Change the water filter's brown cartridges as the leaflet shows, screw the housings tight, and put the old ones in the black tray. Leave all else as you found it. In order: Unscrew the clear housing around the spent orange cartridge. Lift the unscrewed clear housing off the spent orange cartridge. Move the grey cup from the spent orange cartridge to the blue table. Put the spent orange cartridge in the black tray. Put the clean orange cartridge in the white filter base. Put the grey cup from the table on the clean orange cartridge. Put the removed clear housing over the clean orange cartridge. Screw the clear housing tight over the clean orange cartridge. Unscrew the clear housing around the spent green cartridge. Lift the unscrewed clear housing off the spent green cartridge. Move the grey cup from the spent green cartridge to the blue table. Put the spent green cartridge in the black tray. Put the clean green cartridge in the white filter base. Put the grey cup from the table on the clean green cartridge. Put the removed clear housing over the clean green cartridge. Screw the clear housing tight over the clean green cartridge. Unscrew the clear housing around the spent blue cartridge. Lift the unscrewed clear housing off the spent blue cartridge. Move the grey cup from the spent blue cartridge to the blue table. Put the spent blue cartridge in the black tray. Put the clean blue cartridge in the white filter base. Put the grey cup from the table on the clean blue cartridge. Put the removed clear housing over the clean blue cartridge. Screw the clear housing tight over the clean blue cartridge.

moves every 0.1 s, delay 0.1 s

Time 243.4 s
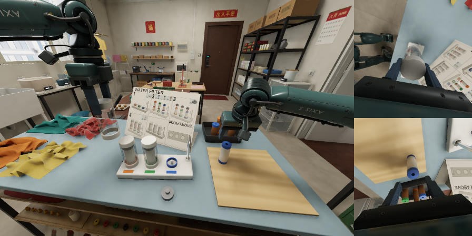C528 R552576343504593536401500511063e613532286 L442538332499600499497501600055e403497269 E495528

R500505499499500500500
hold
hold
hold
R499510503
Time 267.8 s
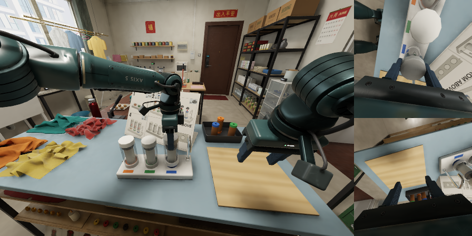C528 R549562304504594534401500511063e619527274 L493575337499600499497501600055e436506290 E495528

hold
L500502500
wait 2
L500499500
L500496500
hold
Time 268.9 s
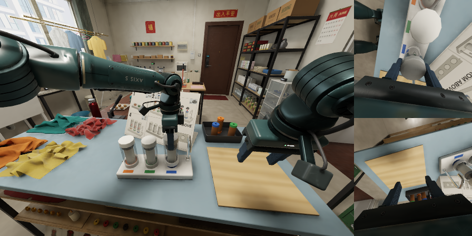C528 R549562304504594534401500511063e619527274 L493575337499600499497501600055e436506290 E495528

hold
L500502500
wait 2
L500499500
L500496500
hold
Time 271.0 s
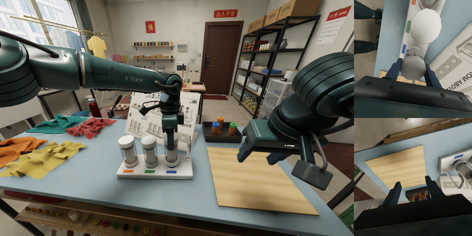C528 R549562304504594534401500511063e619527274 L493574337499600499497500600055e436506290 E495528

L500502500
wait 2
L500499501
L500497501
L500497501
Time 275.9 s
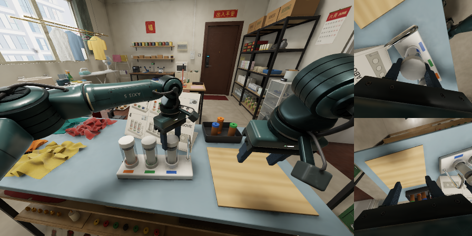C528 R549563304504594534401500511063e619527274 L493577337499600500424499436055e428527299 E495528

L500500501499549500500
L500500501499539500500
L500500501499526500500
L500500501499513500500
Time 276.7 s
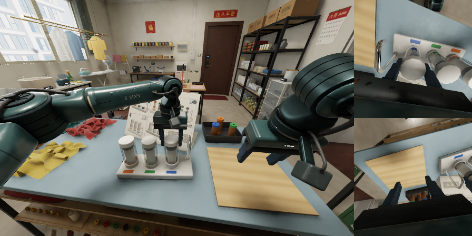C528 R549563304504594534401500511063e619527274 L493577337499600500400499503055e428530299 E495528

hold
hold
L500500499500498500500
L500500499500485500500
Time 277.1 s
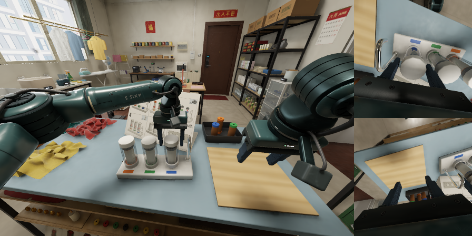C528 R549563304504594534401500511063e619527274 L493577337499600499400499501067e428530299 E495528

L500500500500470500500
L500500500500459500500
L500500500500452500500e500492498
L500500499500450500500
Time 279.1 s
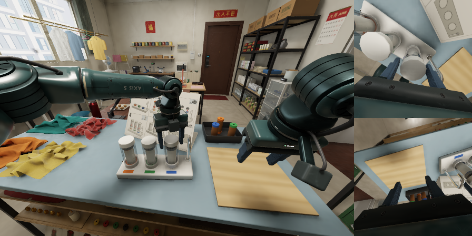C528 R549563304504594534401500511063e619527274 L493577337499600500590501543067e431515294 E495528

L500500500500449500500
L500500500500449500500
L500500500499451500500
L500500500499461500500
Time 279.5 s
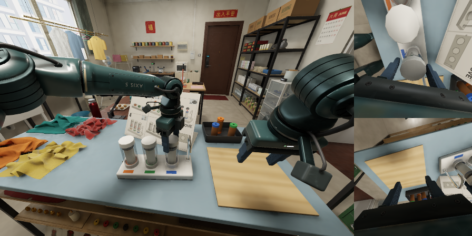C528 R549563304504594534401500511063e620527274 L493577337499600500534501594067e434510292 E495528

L500500500500475500500
L500500500500487500500
hold
hold
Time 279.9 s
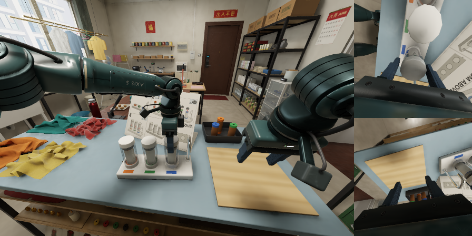C528 R549563304504594534401500511063e619527274 L493577337500600499502501600067e435508291 E495528

L499500500500501501460
L500500500500501500460
L500500500500500500460
L500500499500500500490
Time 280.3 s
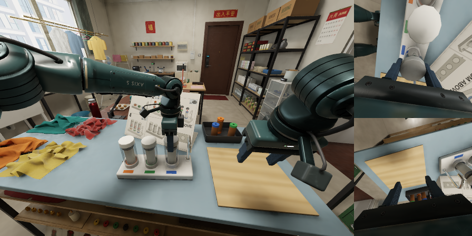C528 R549563304504594534401500511063e619527274 L493577337499600499502501600055e435508291 E495528

L500500499500500500490
L500500499500500500490
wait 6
L500500499500512500500
L500500499500526500500
L500500499500538500500
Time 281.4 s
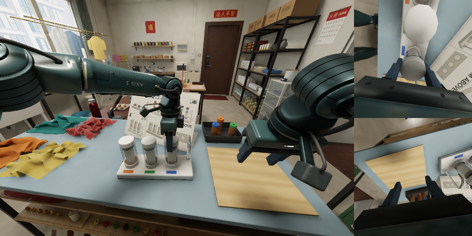C528 R549563304504594534401500511063e619527274 L493577337499600499515501599055e435508291 E495528

L500500499500547500500e496507503
L500500499500552499500
L501500499500553499500
L501500499500552499500
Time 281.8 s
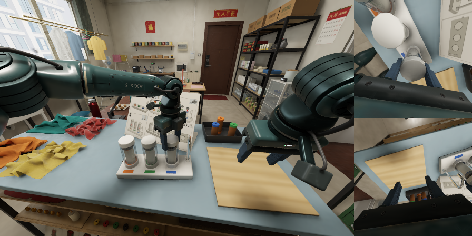C528 R549563304504594534401500511063e619527274 L493577337498600499576502566055e433512293 E495528

L500500499500552499500
L500500499500553499500
L500499499500552499500
L500499499500553499500
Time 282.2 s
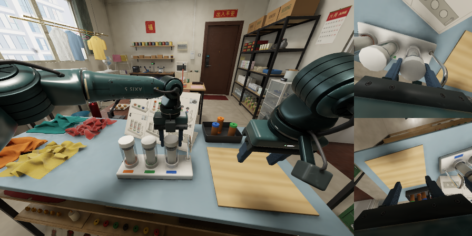C528 R549563304504594534401500511063e619527274 L493577337498600500600502493055e431516295 E495528

L500499499500552499500
L500499499499553499500e496507502
L500499499499553499500
L500499499499553499500
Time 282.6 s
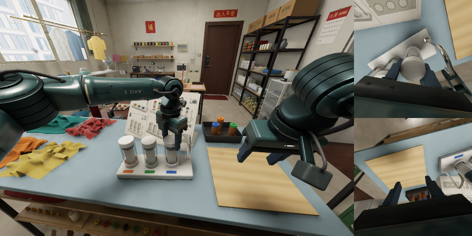C528 R549563304504594534401500511063e619527274 L493577337498600500565501424055e430520296 E495528

L500499499499552499500
L500499499499551499500
L500499500499552499500
L500499500499552499500
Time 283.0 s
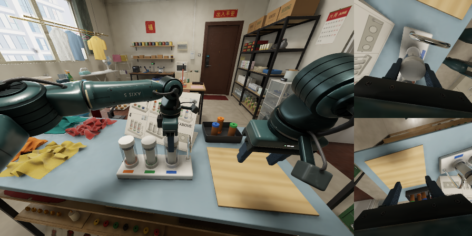C528 R549563304504594534401500511063e619527274 L493577337499600501491500400055e429524298 E495528

L500499500499551499500
L500499500499551500500
L500499500499552500500e501503501
L500499500499552500500
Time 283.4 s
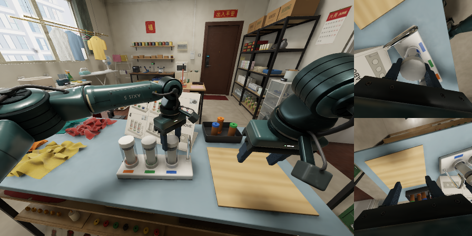C528 R549563304504594534401500511063e620527274 L493578337499600500423500436055e428528299 E495528

L500499500499549500500
L500499500499538500500
L500499500500526500500
L500499501500513500500
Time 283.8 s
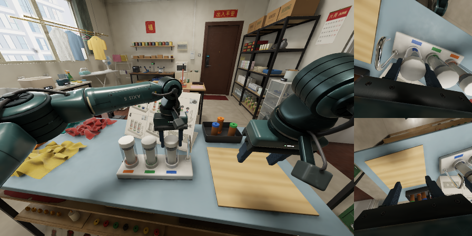C528 R549563304504594534401500511063e619527274 L493578337499600500400499495055e428530299 E495528

L500499501500504500500
hold
hold
L500499501500500500514
L500499501500500500512
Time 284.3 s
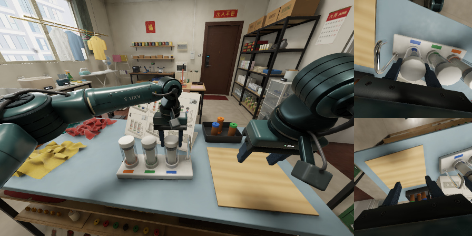C528 R549563304504594534401500511063e619527274 L493578337499600500400499503055e428530299 E495528

hold
hold
L500500499500491500500
L500500499499477500500
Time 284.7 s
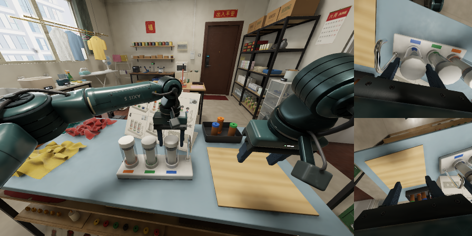C528 R549563304504594534401500511063e619527274 L493577337499600500400499503067e428530299 E495528

L500500500499464500500
L500500500500455501500
L500500500500451501500
L501500500500450500500e501492498
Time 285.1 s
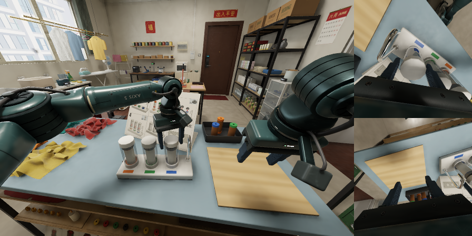C528 R549563304504594534401500511063e619527274 L493577337499600499411499454067e428529299 E495528

L500500500500448500500
L500500499500449500500
L500501500500449500500
L500500500500449500500
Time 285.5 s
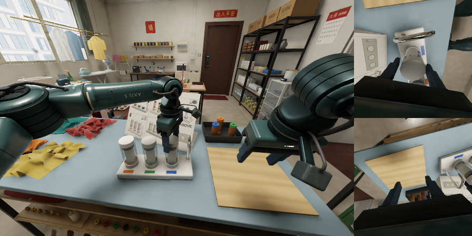C528 R549563304504594534401500511063e619527274 L493577337499600500468499405067e429526298 E495528

L500500500500449500500e501489496
L500500500500449500500
R500500500 L500500500500449500500
L500500500499449500500
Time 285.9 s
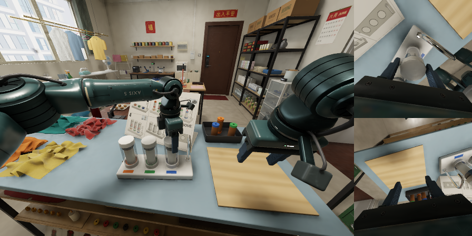C528 R549563304504594534401500511063e619527274 L493577337499600500544500410067e429522297 E495528

L500500499500449500500
L500500499500449500500
L500500500500449500500
L500500500499449500500e505489496
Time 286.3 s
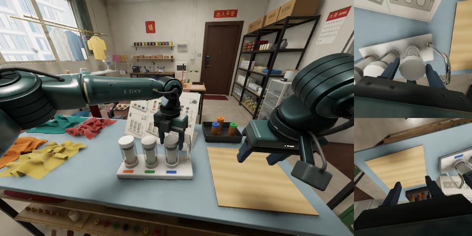C528 R549563304504594534401500511063e619527274 L493577337499600500595501467067e430519296 E495528

L500500500500449500500
L500499500500450501500
L500500500499449501500
L500500500499449500500
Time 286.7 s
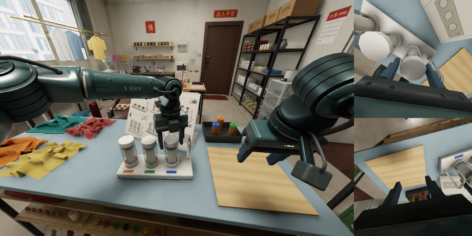C528 R549563304504594534401500511063e619527274 L493577337499600500590501544067e432514294 E495528

L500500500500449500500
L500500500500449501500
L500500500500456501500
L500500500500469500500
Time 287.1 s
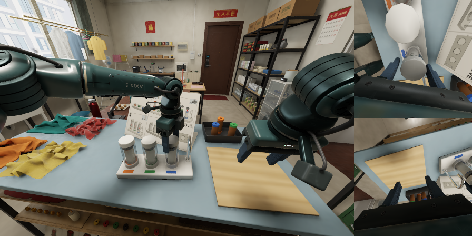C528 R549563304504594534401500511063e619527274 L493577337499600499533501594067e434510292 E495528

L500500500500482500500
L500500500500492500500
hold
hold
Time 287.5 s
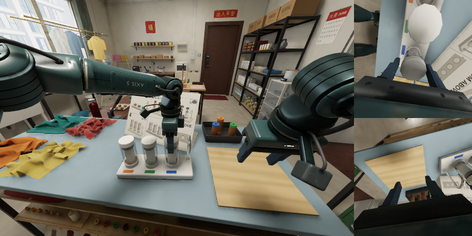C528 R549563304504594534401500511063e619527274 L493577337499600499502501600067e435508291 E495528

L499500500500501500460
L500500500500501500460
L500500500500500500460
L500500499500500500460
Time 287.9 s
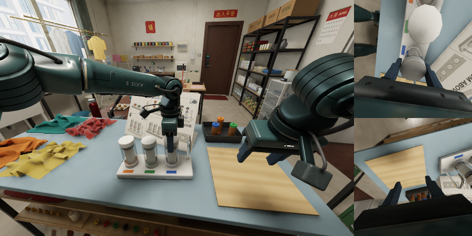C528 R549563304504594534401500511063e619527274 L493577337499600500502500600055e435508291 E495528

L500500499500500500490
L500500499500500500490
L500500499500500500490
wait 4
L500500499500512500500
L500500499500526500500
L500500499500538500500
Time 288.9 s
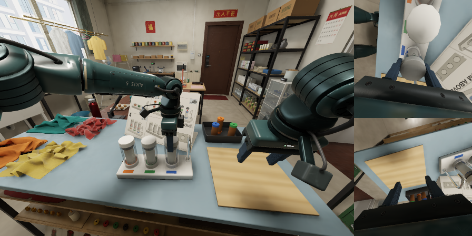C528 R549563304504594534401500511063e619527274 L493577337499600500509500600055e435509292 E495528

L500500499500547500500e496507504
L500500499500551500500
L500500499500552499500
L501500499500553499500
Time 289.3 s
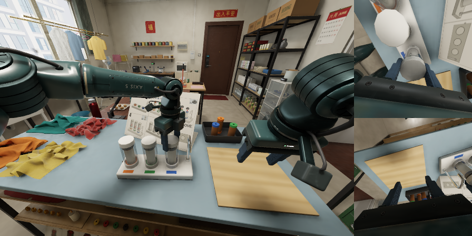C528 R549563304504594534401500511063e619527274 L493578337499600500575501566055e432514294 E495528

L501500499500553499500
L501500499500552499500
L501500499500552499500
L500500499500553499500
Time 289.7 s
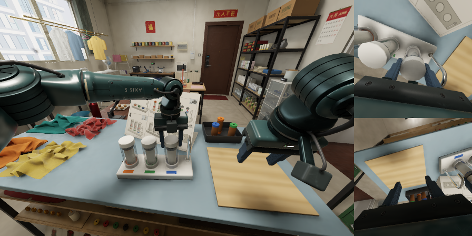C528 R549563304504594534401500511063e619527274 L493578337498600500600502503055e431517295 E495528

L500500499500552499500
L500500499500552499500e497507502
L501500499500552499500
L501499499500552499500
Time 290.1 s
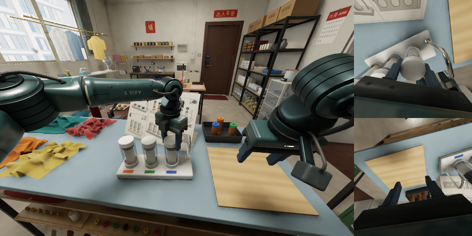C528 R549563304504594534401500511063e619527274 L493578337498600500572501431055e430521297 E495528

L500499500499552499500
L500499500499552499500
L500499500499552499500
L500499500499552499500
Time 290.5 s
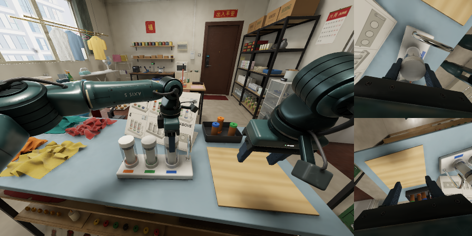C528 R549562304504594534401500511063e619527274 L493578337498600500502500400055e429525298 E495528

L500499500499552499500e499504501
L500499500499551499500
L500499500499551499500
L500499500499552500500
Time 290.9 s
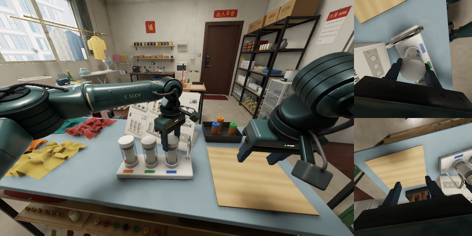C528 R549562304504594534401500511063e619527274 L493578337499600500431499428055e428527299 E495528

L501499500500550500500
L500499500500538500500
L500499500499526500500
L500499500499514500500
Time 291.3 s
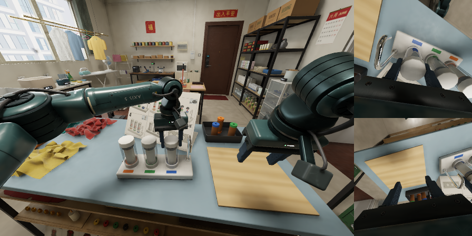C528 R549562304504594534401500511063e619527274 L493578337499600500401499490055e428530299 E495528

hold
hold
L501499500500499500514
L501499500500499500512
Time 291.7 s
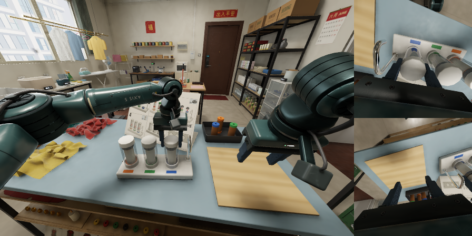C528 R549562304504594534401500511063e619527274 L493578337499600500400499503055e428530299 E495528

hold
L499500500499500500500
L499500500499498500500
L500500500500485500500
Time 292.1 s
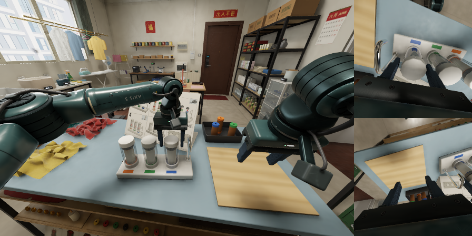C528 R549562304504594534401500511063e619527274 L493578337499600499400499502067e428530300 E495528

L500500500500470500500
L500500500500459500500
L500500500500452500500e500492498
L500500499500449500500
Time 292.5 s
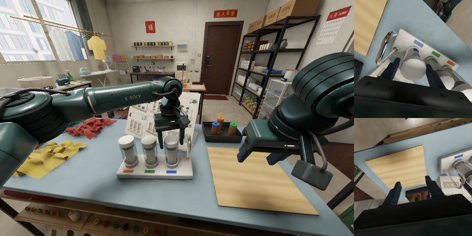C528 R549563304504594534401500511063e619527274 L493578337499600499407499463067e428529299 E495528

L500500499500449500500
L500500500500449500500
L500500500499449500500
L500501500499449500500
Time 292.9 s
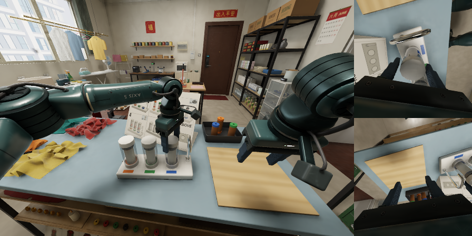C528 R549563304504594534401500511063e619527274 L493578337499600500459499409067e428526298 E495528

L500500500500448500500e501490497
L500500500500449500500
L500500500500449500500
L500500500500450500500
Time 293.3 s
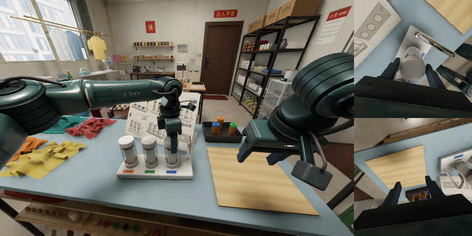C528 R549563304504594534401500511063e619527274 L493578337499600499536500407067e429523297 E495528

L500500500500449500500
L500500500499448501500
L500500500499449501500e504489496
L500500500500449500500
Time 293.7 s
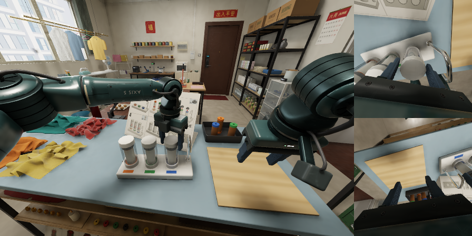C528 R549563304504594534401500511063e619527274 L493578337499600499591500459067e430520297 E495528

L500499499500450500500
L500500500500449500500
L500500500500449501500
L500500500499449501500
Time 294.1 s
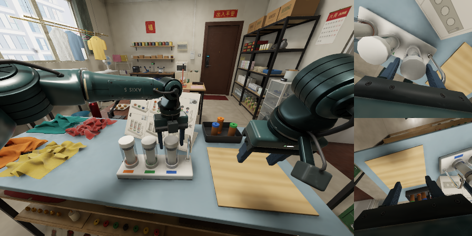C528 R549563304504594534401500511063e619527274 L493578337499600500594501534067e431516295 E495528

L500500500500448500500
L500500500500449500500e506487494
L500500500500451500500
L500500500500462501500
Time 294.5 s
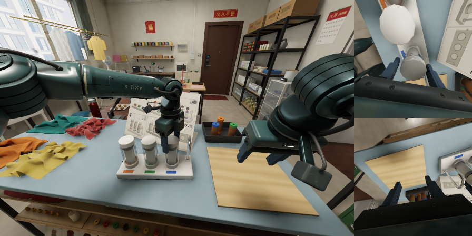C528 R549563304504594534401500511063e620527274 L493578337499600500543501590067e433511293 E495528

L500500500499475500500
L500500500500487500500
hold
hold
